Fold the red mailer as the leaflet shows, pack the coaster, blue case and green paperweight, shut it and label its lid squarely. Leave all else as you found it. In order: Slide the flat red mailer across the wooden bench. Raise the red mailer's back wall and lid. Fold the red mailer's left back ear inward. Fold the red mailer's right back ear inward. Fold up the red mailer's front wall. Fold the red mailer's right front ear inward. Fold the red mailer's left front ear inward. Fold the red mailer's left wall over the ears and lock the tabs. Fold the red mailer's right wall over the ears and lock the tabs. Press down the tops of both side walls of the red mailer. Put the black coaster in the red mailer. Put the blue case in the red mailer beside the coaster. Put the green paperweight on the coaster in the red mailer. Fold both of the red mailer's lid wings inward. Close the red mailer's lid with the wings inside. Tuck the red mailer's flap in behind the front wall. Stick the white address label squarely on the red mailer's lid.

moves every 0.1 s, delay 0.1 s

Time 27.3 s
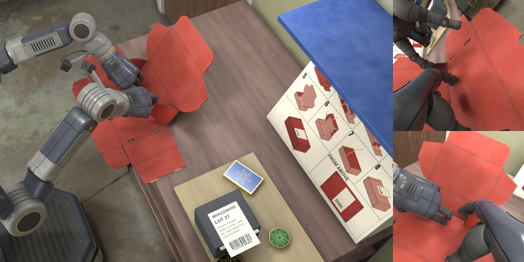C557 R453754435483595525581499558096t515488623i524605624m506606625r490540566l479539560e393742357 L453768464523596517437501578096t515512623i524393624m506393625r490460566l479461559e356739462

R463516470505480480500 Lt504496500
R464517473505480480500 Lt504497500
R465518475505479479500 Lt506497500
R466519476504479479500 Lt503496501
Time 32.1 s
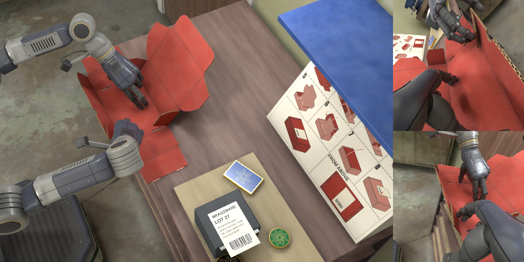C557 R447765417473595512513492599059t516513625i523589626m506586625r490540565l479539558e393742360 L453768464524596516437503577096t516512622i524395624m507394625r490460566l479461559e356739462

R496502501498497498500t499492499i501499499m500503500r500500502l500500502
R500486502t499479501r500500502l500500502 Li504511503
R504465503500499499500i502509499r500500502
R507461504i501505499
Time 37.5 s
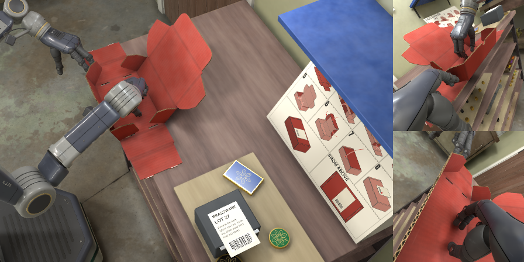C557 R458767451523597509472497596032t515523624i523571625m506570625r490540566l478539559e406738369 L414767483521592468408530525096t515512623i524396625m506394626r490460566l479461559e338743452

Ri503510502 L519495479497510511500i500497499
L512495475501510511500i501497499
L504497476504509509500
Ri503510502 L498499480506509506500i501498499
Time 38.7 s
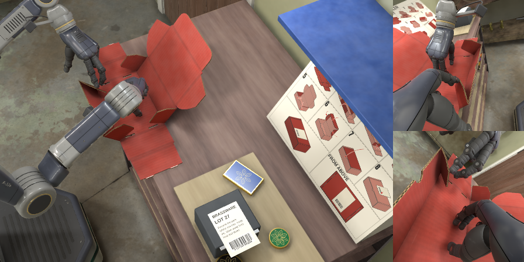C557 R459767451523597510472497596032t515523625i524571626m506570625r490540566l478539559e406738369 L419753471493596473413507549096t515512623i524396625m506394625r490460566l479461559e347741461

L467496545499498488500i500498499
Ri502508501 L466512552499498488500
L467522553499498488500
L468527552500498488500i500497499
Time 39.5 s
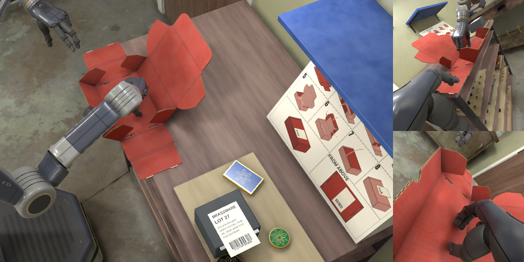C557 R458767451523597510472497596032t515523625i524571625m506570625r490540566l478539559e406738369 L395770512531591471419541543096t515512623i524396625m506393625r490460566l479461559e344740469

L513556488501498488500
L525540468501498488500
R498514496 L520520471501499492500
L508501488t500495502i500502501m500504501
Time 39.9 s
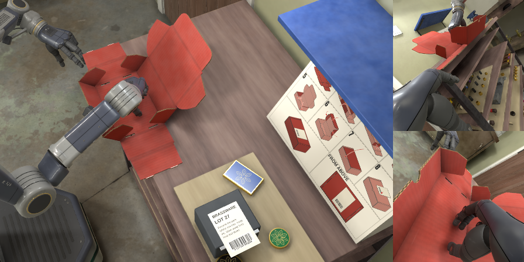C557 R459767451523597510472497596032t515523625i524570626m506570625r490540566l478539559e406738370 L402791505547583472427555541096t515512623i524396625m506393625r490460566l479461559e343741464

L502478497497497501500t500494502m500503501
L500459497493494503500t500487503i500505501m500506501r500500498l500500499
Ri502508501 L502450491491493503500t500478503i500509502m500510500r500500497l500500497
L506449484490492502500t501472501i499513502m500514500r500500497
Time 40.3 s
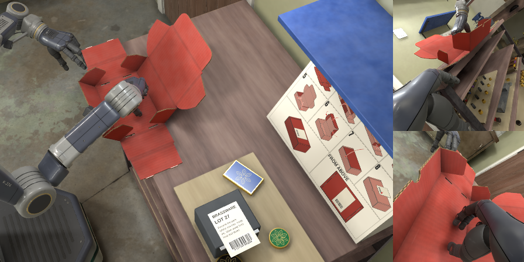C557 R459767451523597510472497596032t515523625i524570626m506570625r490540566l478539559e406738370 L403779503548583470424556533086t515501626i523401626m506399626r490460565l479461559e341742457

L510454479490491500500t501474499i499513502m500513500r500500497l501499497
L514461476489490498500t501479496i499512500m500511499r500500497
L516471472488488495500t499512498i501508498m500505500r500500502l500500502
L516481468488485493500t499516499i501503497m500503499r500499504l500500502
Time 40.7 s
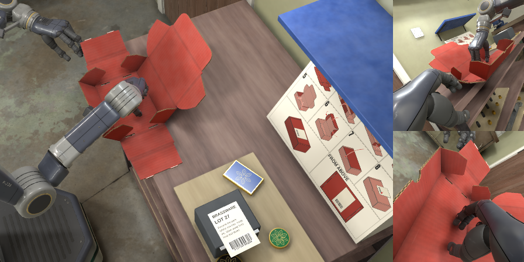C557 R459767451523597510472497596032t515523625i524571625m506570625r490540566l478539559e406738370 L408760493553577465421560512038t516470625i522417628m506417625r490460561l479460555e335742445

L517491465490479491500t499522500i501492498m501494500
L518499465492473491500m501492500r500500502l500500502e464479438
Ri503507501 L512502476494479494500i500491500m501492500
L505502491i500495500m501495500
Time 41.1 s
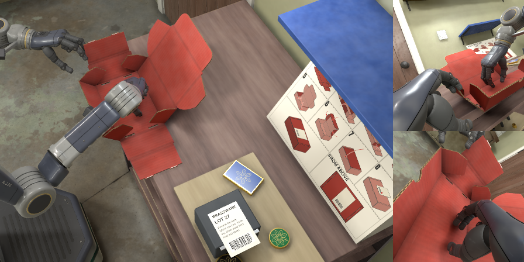C557 R459767451523597510472497596032t515523625i523571625m506570625r490540566l478539559e406738370 L415756479572565475431569478066t515494625i524413625m506412625r490459566l479460558e321736422

Lm501496500
Ri503505501 L502502502
Li499498500
Ri503505501
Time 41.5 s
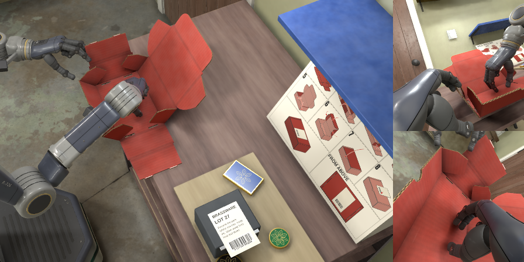C557 R459767451524597509472497596033t515523625i524572625m506570625r490540566l478539559e406738370 L416756478574563477433569474070t515495625i524411626m506411625r490460566l479460559e321735422

Le509501497
Rt500500499i503504501 Le516500493
Ri503504502 Li499499500e517500493
Ri503503502 Le516500494
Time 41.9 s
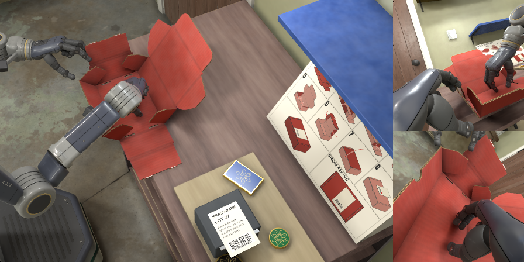C557 R459767451524597509473497596033t515523624i524572625m506570625r490540566l478539559e406738370 L416756478574563478433570474070t515495625i524410626m506410625r490460566l479460559e326735419

Li499500500m500498501e516500494
Rt500500501 Li499500499e517499495
L501502500e517499495
Li499499499e517499495
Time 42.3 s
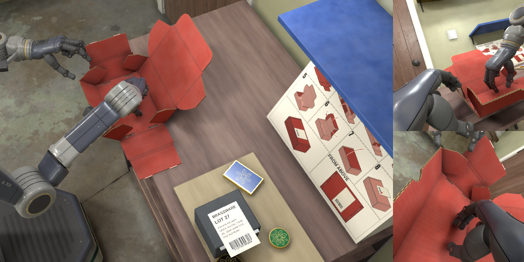C557 R459767451524597510472497596033t515523624i524571626m506570625r490540566l478539559e406738370 L416756478574563478433570474069t515495625i524412625m506411626r490460566l479460559e333734416

Ri503504501 L502504498500498500500e516495490
L506508494499490499500m501499500e513486477
Ri503503501 L509512490498484499500e512478466
L511513487497482498500i498499501
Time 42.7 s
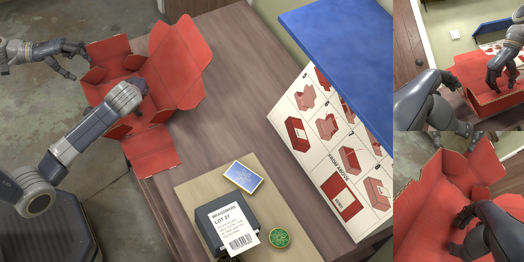C557 R459767451524597510472497596032t515523625i524570626m506570625r490540566l478539559e406738370 L418757477578561485438571466070t515495625i524410625m506410626r490460566l479460559e340728406

L511512486496479498500m501500500
L510507485494475500500i499501501m502501500
L511500488491478502500i499502500m502502500
Ri502503501 L514490496488490503500i500502500
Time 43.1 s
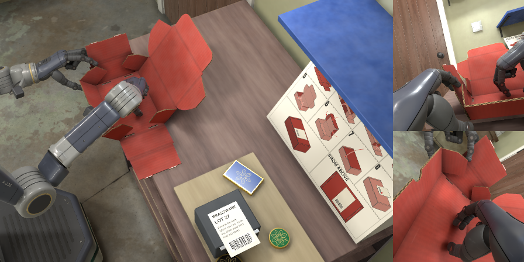C557 R459767451524597510473497596032t515523625i524571626m506570625r490540566l478539559e406738370 L422759472580559508456568441071t515496625i523410626m506408625r490460566l479460559e348712391

L517484505487501504500m501503500
L520485510488504505500t500501500e503509508
L518489510493507504500t501496500i500501500m501501500e506515513
L510493503503515499500t501491500i500503500m501503500r500500497l500500498
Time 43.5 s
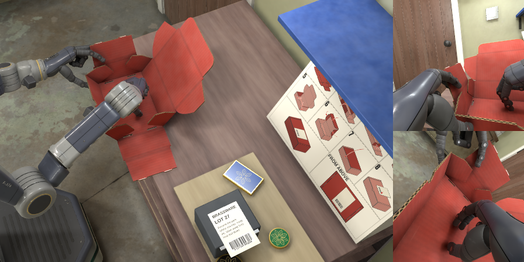C557 R459767451524597510472497596031t515523625i524569625m506570625r490540566l478539559e406738369 L430754474576565498453553430069t514497625i523412626m506413625r490460566l479460559e350714393

Rt500500499 L504496496510523493500t501490500i500503500
Ri503506501 L502496494512527490500i500502500m501503500r500500497l501500497
L503495494511530491500i500502500m502502500r500500497
Ri503510502 L504496493507532497500m503502500l500500498
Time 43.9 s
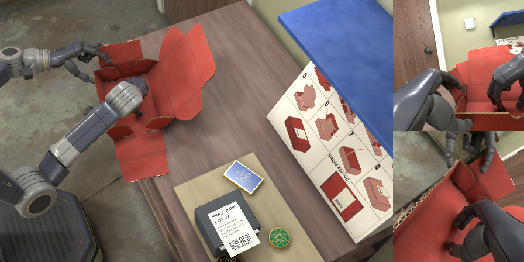C557 R459767451523597509472498596030t515523624i524565624m506570625r490540566l478539559e406738370 L432753473578560480438566457056t515490625i524418626m503418625r491460562l479460556e342731410

Ri503512503 L505499492503532504500i499501500r499499498l500499498
Rt501502501i503515504 L504502491502527511500m505502500r499499500l500499500
Rt501503501i503518504 L504503491504520515500l500500501
Rt502504500i503520504 L504504491505514518500t500506500i499491500m505497500r500500502l500501502
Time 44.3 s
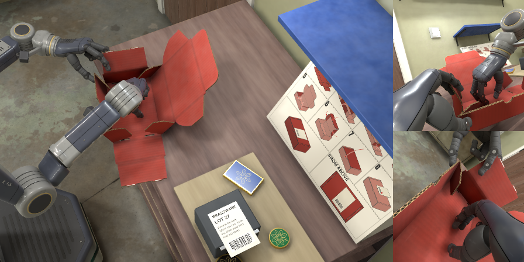C557 R459767450524597508472499596030t514521624i523562623m506570625r490540566l478539559e406738370 L432753470558568456421561490053t515487625i525421626m501416625r490459561l479460555e335741436

Ri503521504 L504505493505509516500t500499500i498499500m505505500r500500502
Rt502504500i503522503 L503504496502505509500t500505500i498493499m505497500r500500502l501500502
Rt501501500i504523503 L502504497500502504500t500505500i498494499m504497500r500501503l501501503
Rt500499500i504524502 Li498492499r500501503
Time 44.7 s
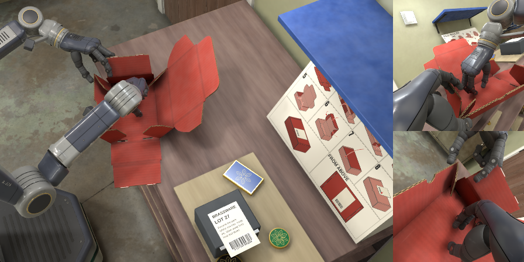C557 R459767450524597508472498596027t515525624i523564624m506570625r490540566l478539559e406738370 L432754469542579456412547502061t515491625i526416626m502413625r490459563l479460557e333742445

Ri504524502 Li497494499m505498500r500500502l500500502
R495513499498498501500t500498500i505525502 L502503497499500501500i496495499m506499500
R494513501498495501500i505526502 L499503495499497501500m507499501
R493513502497492501500t500498500i505525502 L496502493499494501500m507500501
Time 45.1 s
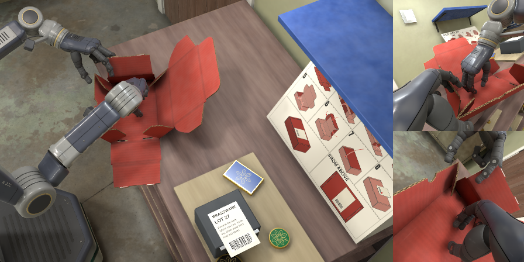C557 R459767450524597509471498596030t515524624i523568624m506570625r490540566l478539559e407738370 L432754469543580457412547500069t515495625i525410625m502410625r490460566l479461560e334742441

R493513503497490501500t500499500i505524502 L494501492499493501500i497498500m508501501e508493464
R493513504498490501500 L492501492499493501500i497499500m508502500
R494513504498491500500i505525501 L492501492499493501500i497500500m509503500
R495514503497491500500i504524501 L493501492499492501500i497501500m509503500
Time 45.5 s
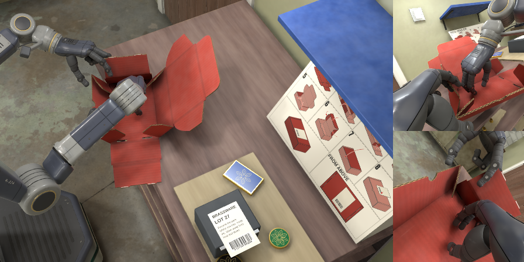C557 R457767452522597513458497591033t515523624i525571625m506570625r490540566l478539559e409736371 L429755467547580463412547489071t515495625i524408625m503409625r490460566l479461560e337738425

R495514503497491500500 L493501492499492500500i497502500m508504500
R495514504497491500500i502518501 L493501492499493500500m509504500
R495514504497491499500t500501500i501514500 L493501492499493500500i497502500m509505500
R495514503497492499500i501510500 L492501494499493499500i497502501m509505500
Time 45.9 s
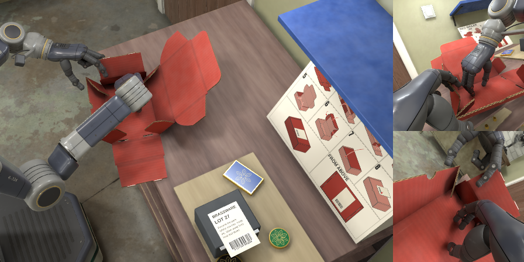C557 R456767454519597516446497584038t515523624i526581627m506570625r490540566l478539559e413734373 L426755465552580469414546476071t515495625i524410625m505409625r490460566l479461560e338732411

R496514501496495498500i500505500 L490498504500496498500e504492487
Ri500500501 L488496513500498497500m508505500
Rt500504499i499507499m500498499 L487497519500498497500i498502500
R500513499497501498500t501517495i497495499m500491497r500500498l501500498 L486500521500498496500i498503500m507504499
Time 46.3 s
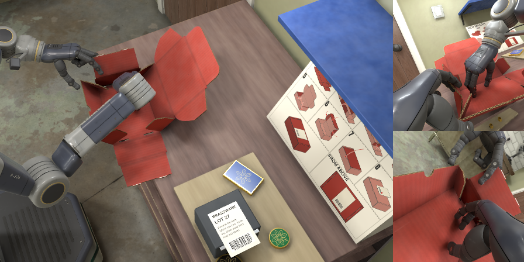C557 R455767455517597517440496580040t515524624i526588626m506570625r490540566l478539559e414734374 L423754468556579473418548470069t515495625i524410626m507411626r490460566l479461560e339730409

R500513499t503529490i497485499m500486495r500500497 L485504521500498496500
Rt504528489i497478499m499487495r500500497l501500497 L482507519501498495500
Rt502516493i499478499r500500497 L472508510502501494500i496503500e508499499
Rt498473509i500484501m501514505r500500502l500500502 L464508507503505493500
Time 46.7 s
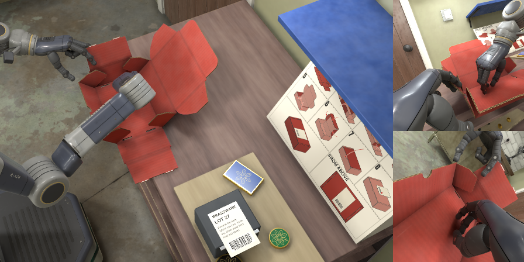C557 R455767456517597518440496580001t518553614i523582625m505556620r490540563l479539556e414734374 L416755476561575475421553469068t515495625i526410626m508414625r490460566l479461560e341731411

Rt497470511i500486501r500500502l500500502 L466507522506510493500i494503500m506499500
Rt498474508i501487501m501512504r500500502 L472506536507513495500i493504500m506495500
Ri501486499r500500502l500500502 L482503529505508497500i493506500m505492499
Rt500497500i501486498 Li493509500m505491499
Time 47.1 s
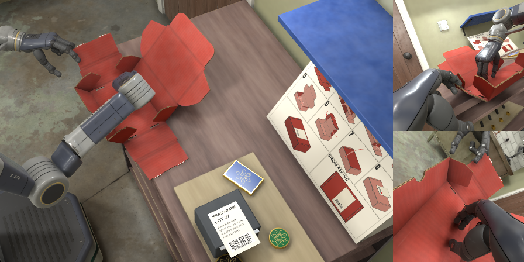C557 R455767456518597518441496580033t515525625i523575626m507570625r490540565l479539558e414734374 L404758484562573471422561485067t515495625i526406625m509419625r490460566l479461560e339738426

Ri500487498 Li493511500m504489499
Ri500489498 L497499503i493513500m504489500
Li493514500m503488500
Li493516500m503487500
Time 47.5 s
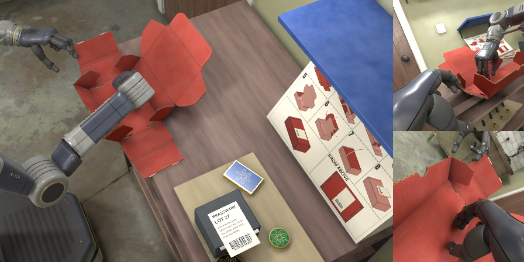C557 R455767456518597518441496581031t515524624i524570625m506570625r490540566l479539560e414734374 L404758485562573470422561487069t515495625i525405625m510417625r490460566l479461560e339739426

R501513495496501499500i499491499 L494500503i493517500m502486499
R502513495i499492499 L492500501i493516500m502486499
R502513495496502499500 L492500500i495513500m501489499
R501513496497502499500i500497500 L495502500500500500500i503495501m497503501
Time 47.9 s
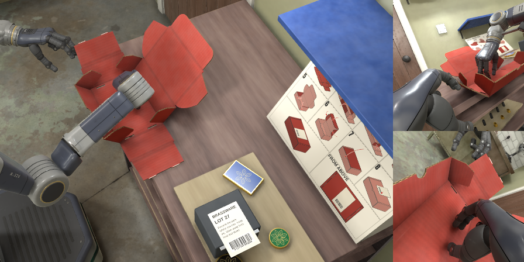C557 R455767456519597516442498581031t514522624i523565624m506570625r490540566l479539560e414734374 L401758485563572471423562486068t515495625i518421625m511403624r490460566l479461560e340738425

Ri501499501 L500506510502505500500i504491501m496508501
R501509495i501501501 L504510519503509500500i504492500
R502499494i501502501 L507510522503511500500
R504491491498504499500i501504501 L508509520503509499500m499502500
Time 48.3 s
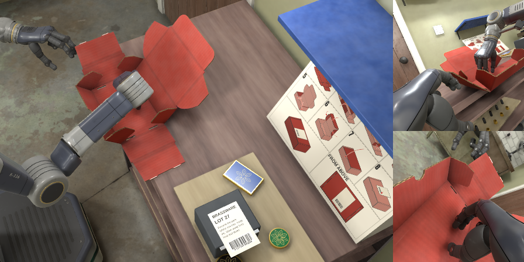C557 R455767455519597515443498582029t515523624i523564624m506570625r490540566l479539560e414734374 L402761491560573467422562496069t515495625i523412626m507410625r490460566l479461560e337742438

R509491485499518499500i501504501 L511505515502505499500i501499500
R510498482500526500500i500504500 L513501510
R506508488500516500500 L515499506
R502513496 L517497503501499500500
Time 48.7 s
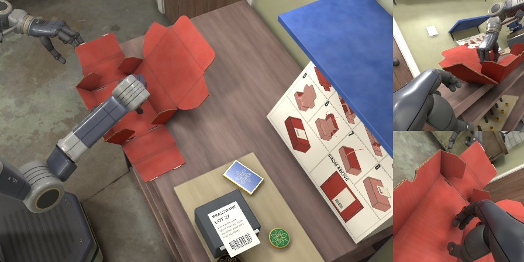C557 R459766449522597509465500594031t515523624i524569625m506570625r490540566l479539560e408737370 L407763497558573465422563502069t515495625i524411625m506411625r490460566l479461560e335743447

R500512499i500501500 L517495499
R500513498499500500500 L516491491499499499500
Ri500504502 L515483478496496498500
Ri500505502 L514481466495490496500
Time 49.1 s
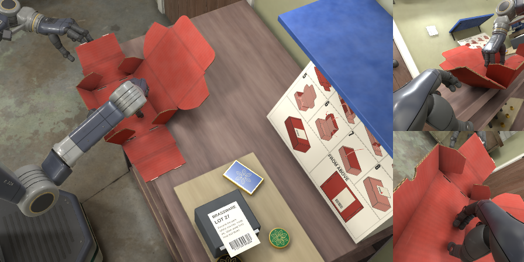C557 R459767450523597510467498594030t515523624i523567624m506570625r490540566l479539560e408737370 L414759495559572465423564501069t515495625i524411625m506411625r490460566l479461560e335742445

Ri500506502 L512491461494481493500e506486428
L509500466494478493500
Ri501507502 L505501481497486496500
Ri501507503
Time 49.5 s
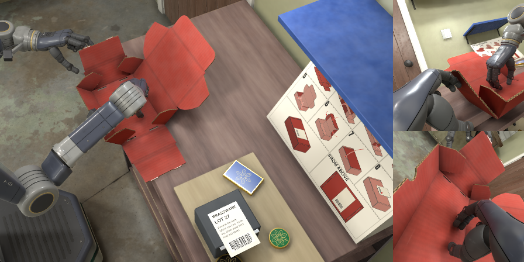C557 R459767449522597510466498594030t515524624i523568624m506570625r490540566l479539560e408737370 L419755480573564476432569476069t515495625i524411625m506411625r490460566l479461560e337735418

R500513499i501507503
Ri501508503
hold
Ri502511502
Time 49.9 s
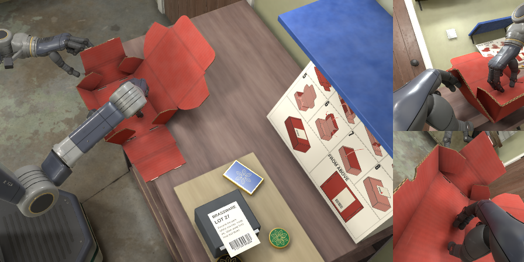C557 R459767450522597510466498594029t515524624i523567625m506570625r490540566l479539560e408737370 L419755480574564477432569475069t515495625i524411625m506411625r490460566l479461560e337735418

L502501499
Ri502511502
Ri502512502 L501501500
hold
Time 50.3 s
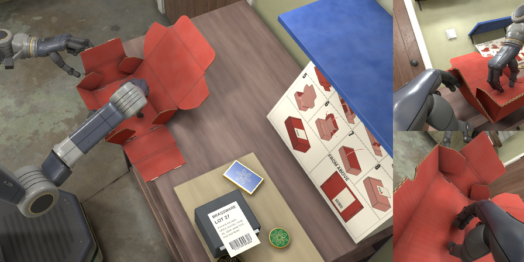C557 R460767449522597511467497594030t515524624i524568625m506570625r490540566l479539560e408737370 L420756480574564477432569475069t515495625i524411625m506411625r490460566l479461560e337735418

Ri502513502
hold
Ri502513502 L500504492499493499500
Ri502513502 L499509480498482497500
Ri502514502 L498512472497476497500
L498513470497475497500e521449445
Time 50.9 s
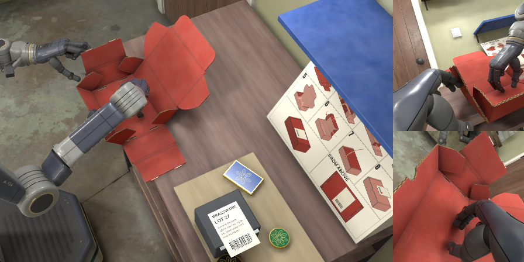C557 R460767449522597510467497594030t515524624i524568625m506570625r490540566l479539560e408737370 L419758475578561489440570462069t515495625i524411625m506411625r490460566l479461560e340724401

Ri502514502 L502509476495474498500e529445455
Ri502514502 L507502483492472499500e536443465
L512493493490481501500i500501500e516462479
L516484503487496502500e488492493
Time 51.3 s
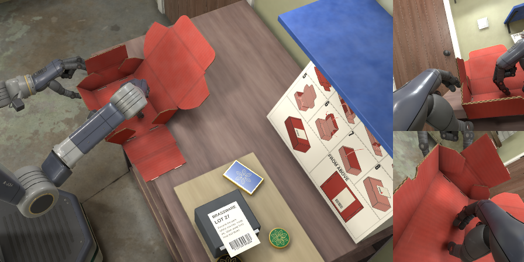C557 R460767449522597511467497594031t515524624i524570625m506570625r490540566l479539560e408737370 L420760466579560515462566435069t515495625i524411625m506411625r490460566l479461560e351702386

L517483511486503503500e482510502
L518487514488503505500e494514507
L514491510497509502500e494522513
L508494502507518496500e492531520
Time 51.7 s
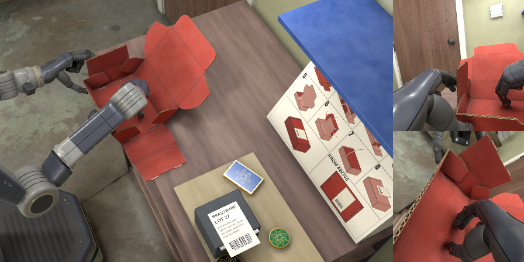C557 R460767449522597511467497594032t515524624i523571625m506570625r490540566l479539560e408737370 L428754470576566502457552427071t514498624i523411625m506411625r490460566l479461560e346709388

L505497496512525492500t502496500e487538528
L504498494513528491500e480544538
Ri503511501 L504499494509530495500t503494500e477546549
L505501494505532501500e481543558
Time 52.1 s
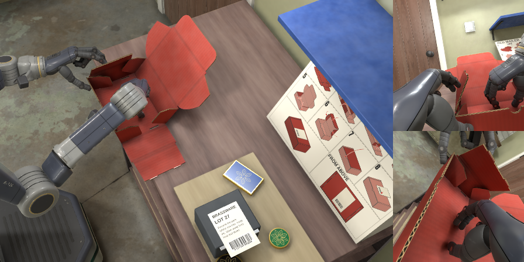C557 R460767449523597511467497594032t515524624i523572626m506570625r490540566l479539560e408737370 L430752467579559483440568457072t514498624i523410625m506411625r490460566l479461560e339727405

Ri504511501 L506503495503529508500t502494500i502502500
Ri504510502 L506504496502523514500i502503500
L505505496503516517500
L504505496505510518500i499500500m501501500
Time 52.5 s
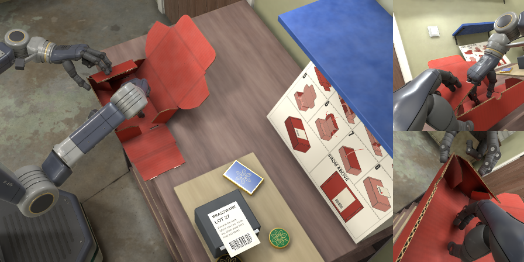C557 R460767450523597511467497594032t515524624i524571625m506570625r490540566l479539560e408737370 L431754465558570458420558487067t517493624i525412625m506410625r490460566l479461560e334739428

Ri503510502 L502504497504505513500t499501500i499499500
L501503499t498502500m501504500
Lt498502500m500505501
Ri503509501 Lm500507501
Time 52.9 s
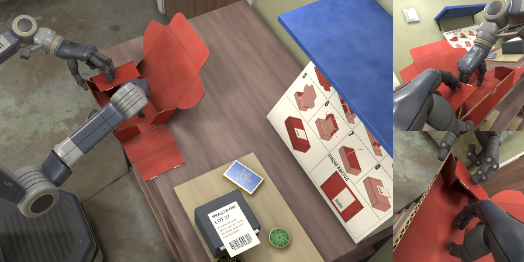C557 R460767449523597511467497594032t515524624i524571626m506570625r490540566l479539560e408737370 L431755464544579458412546496070t516495624i524412625m507407625r490460566l479461560e333741434

Lt498500501m499507501
Lm499508500
R496513498 L501502502500500499500t498499500m499508500
R496509498i503508501 L502502505501500497500m499509500
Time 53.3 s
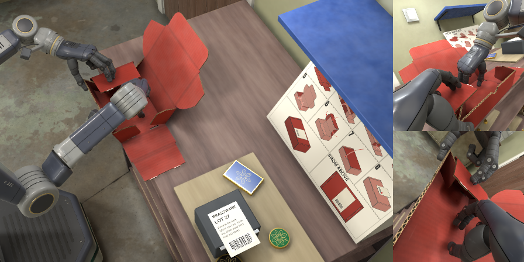C557 R460767450523597511467497594032t515524624i524572625m506570625r490540566l479539560e408737370 L431755463544579458412547496072t515497625i524412625m507408626r490460566l479461560e333741434

R497498499495498503500t500504500i501498501m500496500 L503501508500500496500t498498500
R500474501493494509500i500495500 L502501507500500497500t498496500m499508499
R507452500492491513500i499491499 Lt498495500
R517448490491491516500t500504499m500497499r500500499l500500499 Lm499507499
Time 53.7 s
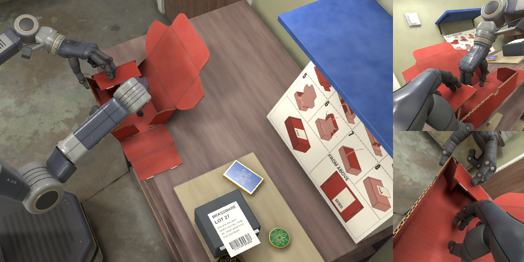C557 R460760449513599505462500593026t515527624i524570626m506567625r490540566l479539560e418732376 L432755466547578458414551497071t515497624i524412625m507411625r490460566l479461560e333741436

R526461480492491516500t499500500m500499500r500501500l501500500 Lt498496500
R534483473493492515500t500503499i499498499m500498499 Lt499496500
R535500470493492513500t501508498i499495499m500496499r500500497l500500498
R522503480496495509500t500499500i500500501m500501500r500499500l499500500 Lt499495500
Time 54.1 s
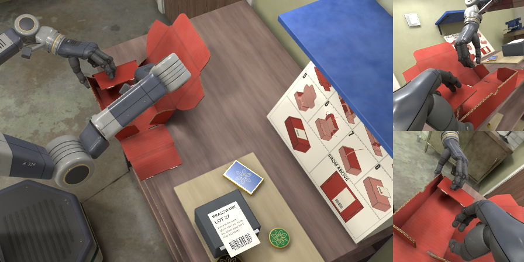C557 R472747440490599493450501587020t515530623i523565625m506564625r490541566l479539560e436715380 L432755466547578458414551497069t514496624i524412625m506412625r490460566l479461560e333741435

R507501493t500496501i501502501m500502501r500500501l500500501 Lm499506500
Lt500495501
Rt500498501i500501500 Lm499505500
hold
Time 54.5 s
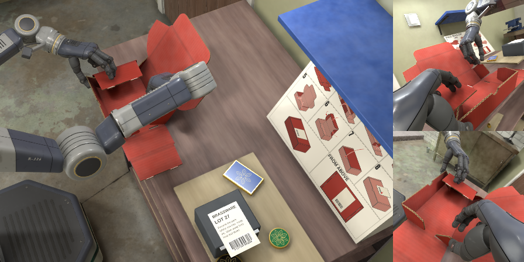C557 R476748436485598491448500585022t515528624i524566626m506565625r490540566l479539560e438713380 L432755465547578458414551497069t514495624i524412625m506412625r490460566l479461560e333741435

hold
R499500499
R499501499t500504500i500495500m500496500 Lt501496500
R500509499500502500500t500509498i500495499m500496499r500500499l500500499 Lt501497500
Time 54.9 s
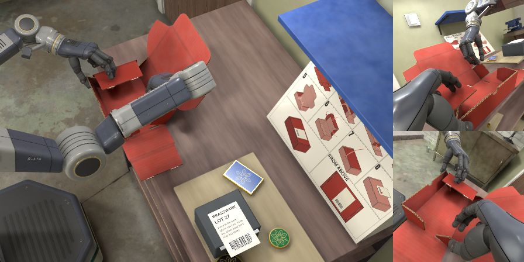C557 R476748436485598491448500585023t515528624i524566626m506565625r490540566l479539560e438713380 L432755465547578458414551497068t514495625i524412625m506411625r490460566l479461560e333741435

R500517499500503500500t500503500i500497500m500497500
R500520499500503500500t501508498i499495499m500496499
R500519499500503499500t501515495i499491497m499493497r500500497l500500497
R500511500500504499500t503525490i498487495m499488495l501500497 Lt501497499
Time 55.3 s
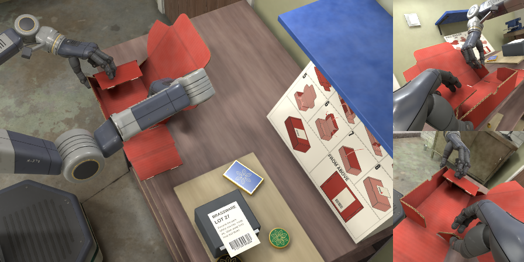C557 R476755436484598491451500587008t516537623i523559625m506560624r490540565l479539559e436716379 L432755466547578458414551497068t515495625i524412625m506411625r490460566l479461560e333741435

R499503501500504500500t503525488i498487495m499487494r500500497
R498501501500503500500i498487495r500500497l501501498
R498500501500503500500i498486494m500489495l501501498 Lt500498500
Rt502523489i497485494m500489495r500500497l500500498 Lm500505499
